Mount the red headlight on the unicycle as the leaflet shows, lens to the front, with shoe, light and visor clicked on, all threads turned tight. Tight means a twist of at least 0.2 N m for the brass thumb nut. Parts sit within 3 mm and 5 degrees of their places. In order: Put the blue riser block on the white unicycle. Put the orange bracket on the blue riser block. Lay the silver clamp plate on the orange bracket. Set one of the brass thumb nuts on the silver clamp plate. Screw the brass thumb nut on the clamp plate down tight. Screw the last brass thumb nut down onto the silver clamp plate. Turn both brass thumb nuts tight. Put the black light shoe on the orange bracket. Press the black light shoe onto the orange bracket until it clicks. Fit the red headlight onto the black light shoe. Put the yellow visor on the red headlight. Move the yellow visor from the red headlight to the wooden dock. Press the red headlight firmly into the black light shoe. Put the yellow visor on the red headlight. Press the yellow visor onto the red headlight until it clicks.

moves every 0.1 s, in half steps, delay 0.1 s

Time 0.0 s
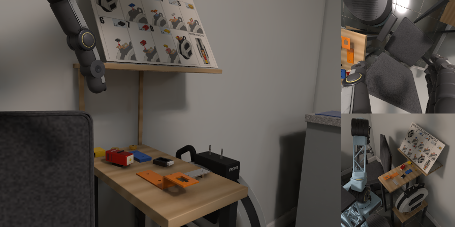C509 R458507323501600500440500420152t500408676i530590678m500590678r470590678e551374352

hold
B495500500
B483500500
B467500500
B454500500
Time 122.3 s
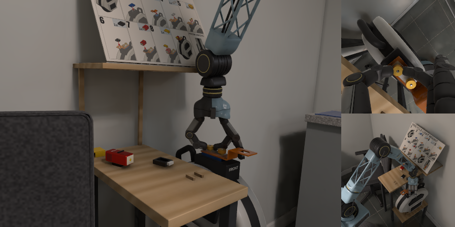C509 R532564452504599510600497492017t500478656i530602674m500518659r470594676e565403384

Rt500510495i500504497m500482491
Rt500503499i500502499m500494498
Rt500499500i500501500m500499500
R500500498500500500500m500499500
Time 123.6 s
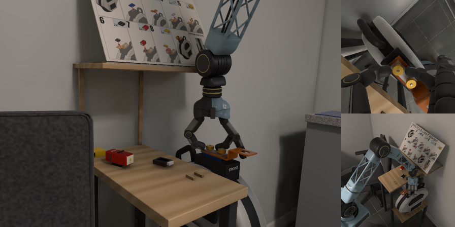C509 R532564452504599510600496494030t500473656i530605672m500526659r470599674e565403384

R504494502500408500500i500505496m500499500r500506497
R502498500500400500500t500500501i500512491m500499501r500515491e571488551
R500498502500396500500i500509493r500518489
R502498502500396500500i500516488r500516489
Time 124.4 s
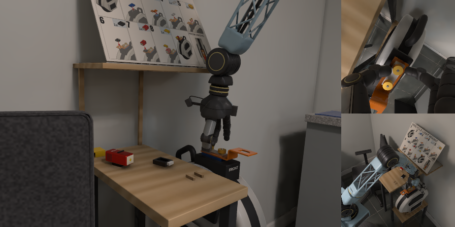C509 R532563452492599507529496596029t500473657i530620661m500525660r470622659e590401402

R498506500500490500500t500503501m500496500r500501499
R498504498500500500500t500504501m500495500
Rt500504501m500495500
Rt500503501m500495500
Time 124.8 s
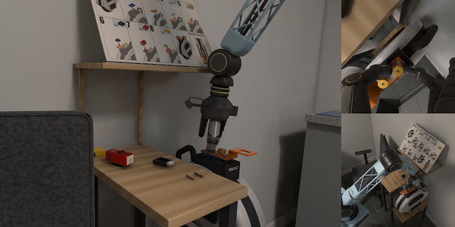C509 R532564452490599504511497599024t500475657i530624657m500523660r470623659e594403406

Rt500498501m500499500
Rt500503498i500498502m500491495r500501499
Rt500509494i500494505m500481489r500498502
Rt500514492i500493506m500475485r500494505
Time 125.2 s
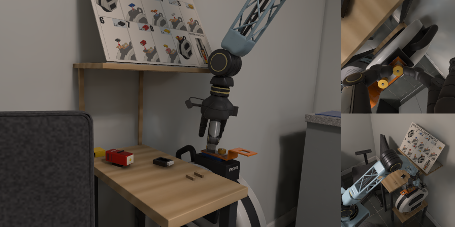C509 R532564452490599504511497599019t500477657i530623658m500519659r470621661e595403406

R502500500500516500500i500492506m500477486r500492506
R502500500500544500500t500514494i500492506m500476487r500492506
R502500498500564500500i500492506r500494504
R500500498502572500500i500492505r500494504
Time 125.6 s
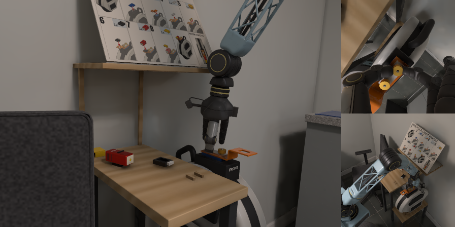C509 R532564452491599506530497595017t500478656i530613666m500519659r470612667e592403404

R496500500502574500500i500492505r500494504e447492460
R494500502500574500500i500492505r500494503
R494500504500574500500i500492505r500496502
R494500502500574500500i500492504r500497502
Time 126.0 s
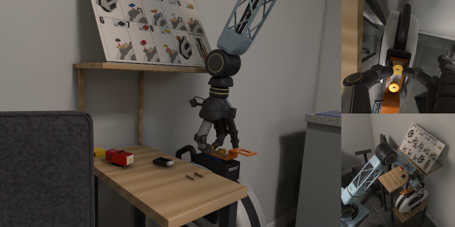C509 R533564452495599509572497569016t500478656i530604672m500518659r470604672e582401397

R496500500500574500500i500495502r500495503
R496500502500574500500t500514493i500497501m500476486r500496502
R494500506500574498500t500514493i500497501r500499500
R493500508500574498500r500499500
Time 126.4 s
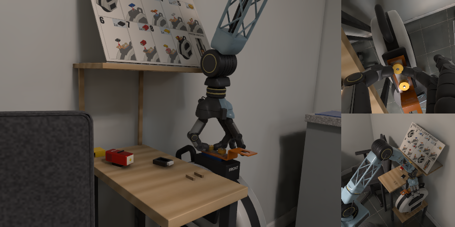C509 R533564451500599510597497525014t500479656i530597675m500517659r470600675e572401389

R495500510500558500500r500498501
R497500514502532500500
Rr500497501
hold
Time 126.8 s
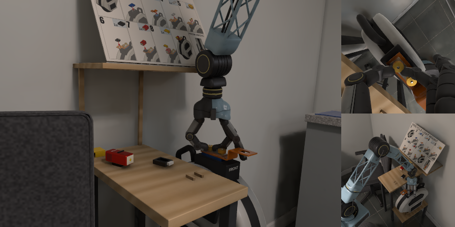C509 R532565450504599510600496493010t500481655i530595676m500515658r470599675e564403383

hold
Rt500505497m500489494r500499500
Rt500499500m500499500r500501500
R501498518m500499500r500501500
Rm500499500
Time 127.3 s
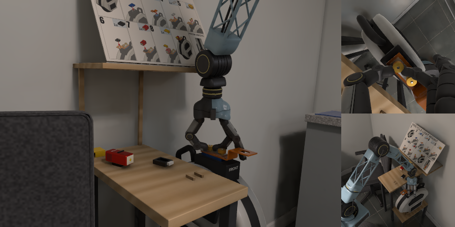C509 R532565450505599511600496493014t500480656i530595676m500517658r470598675e563403382

Rt500500499m500499500
Rm500499499
Rt500496500i500502499m500503499r500502499
Rt500493502i500515492m500507500r500514492
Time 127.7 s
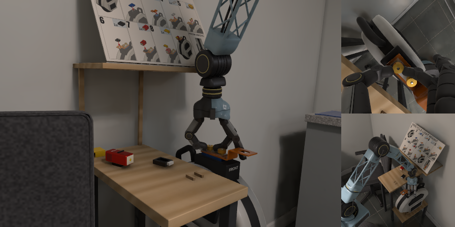C509 R532564451505599511600496492018t500478655i530595676m500519659r470598675e563403382

Rt500493503i500517491m500507501r500516490
Rt500494502i500516490r500516489
R498500498t500495502i500515489m500501501r500513490
Rt500496502i500512491r500510492
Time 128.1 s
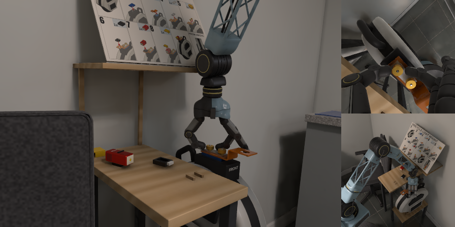C509 R533564452504599510600496492031t500472657i530613666m500526659r470616664e564403383

R498500500500482500500i500509493m500499501
R500496502500450500500t500499501r500503497e538490527
R504494504500420500500t500503500
R504494504500404500500i500501499r500501499
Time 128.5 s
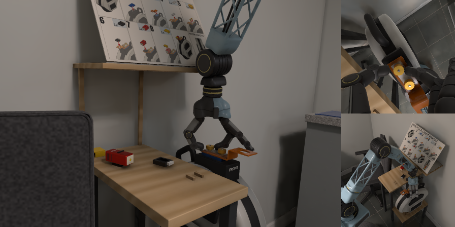C509 R532564452502599511599496515033t500469658i530624658m500525660r470623658e566402385

R502498500498396500500
R498498502500394500500t500502500
R502500502500396500500
R500500500500398500500e582510562
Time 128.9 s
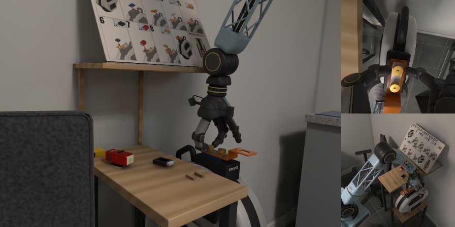C509 R532563453495599510563496578029t500472658i530624657m500525660r470624657e580400394

R500504500498402500500
R502504502498436502500
R500506500498474502500m500498500
Rt500504500m500495500
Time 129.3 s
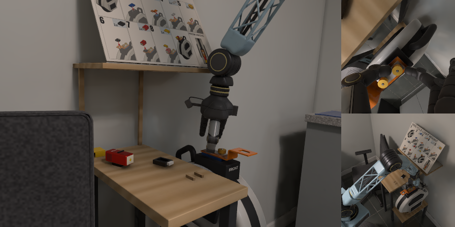C509 R532564453490599505512496599029t500473658i530624657m500525660r470624657e594403405

R500504500t500504500m500495500
R500504500m500495500
Rt500499500m500495500
Rt500500499m500496498
Rt500506497i500495505m500487493r500496504
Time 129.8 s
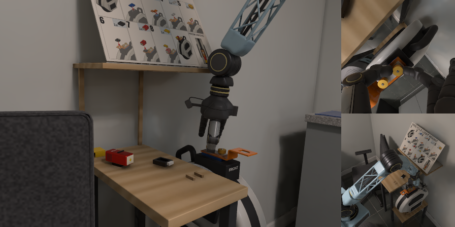C509 R532564453490599504511497599021t500476657i530624657m500520660r470624657e595403406

Rt500513493i500493506m500479487r500493506
R500502498500504500500t500514493i500493506m500477486r500493506
R500500498500526500500t500515493i500492506m500476486r500492506
R500500498500554500500i500492506r500492506
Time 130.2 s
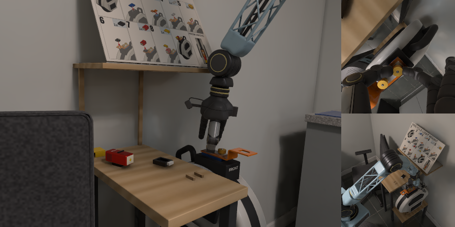C509 R532564453490599504513497599017t500478656i530618663m500518659r470618663e595403406

R500500498500570500500t500514494i500492506r500492506
R500500500502574500500i500492505m500475486r500492505
R502500498500574500500i500492505r500492505
R504500494500574500500r500492505
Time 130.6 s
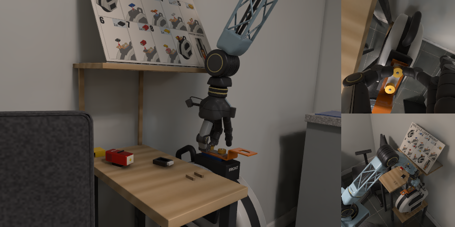C509 R531564453493599508557497582016t500478656i530607670m500518659r470608670e586402399

R504500494500574500500i500494503m500475485r500492504
R502500498500574498500
R500500498500574498500e448504462
R500502498500576500500i500496502r500495502
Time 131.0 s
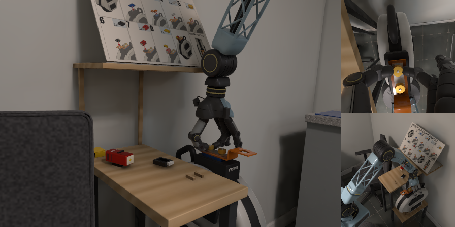C509 R532564453498599510589497545017t500478657i530600674m500519660r470599674e575401391

R502502496500576500500
R501502492500572500500
R499500490500548498500i500497501
R499500490502522498500
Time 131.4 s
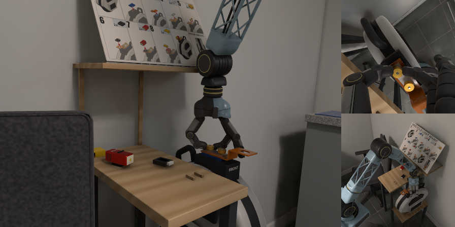C509 R533564453503599509600497496016t500478656i530597675m500518659r470595676e566403386

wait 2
Rt500511495m500480489
Rt500504498m500492496
Rt500499500m500499500
Rm500499500
